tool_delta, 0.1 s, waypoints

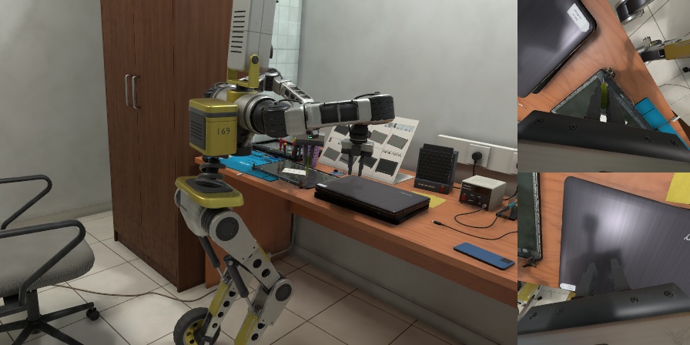R 384 464 1588, 2 100 5, 93 0 -37, 26. L 216 458 1688, -2 100 2, -98 -2 18, 10. Base. Camera 1320, 1 29 96, 100 -4 0

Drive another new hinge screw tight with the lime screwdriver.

R499500500500500500500 L500500500499500443490 B500500500
